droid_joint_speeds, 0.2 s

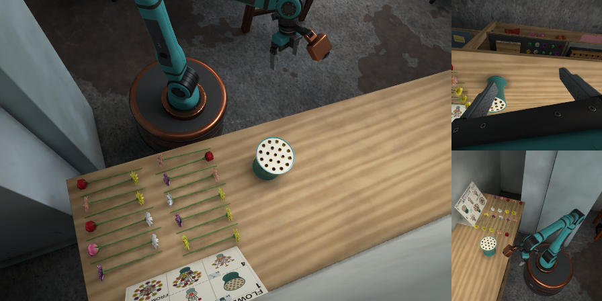R joints -40 -20 105 -9 81 31, 418 256 1092, 28 3 -96, -15 99 -1, 110. Base. Camera 881 -399 1968, -26 28 -92, 51 85 11

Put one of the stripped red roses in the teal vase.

[0.00, 0.00, 0.00, 0.00, 0.00, 0.00, 0.00, 0.051, -0.222, 0.00]
